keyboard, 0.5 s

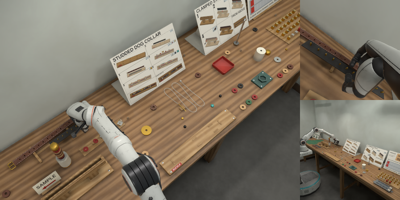R -368 1301 670, -10 100 2, -71 -8 70, 13, tips 24 41 155, 25 88 157, 9 64 89, -14 61 80, -31 59 72. Base. Camera 1361, 0 85 53, 100 0 0

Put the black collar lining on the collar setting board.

> d110 r4 w13 e1 x13
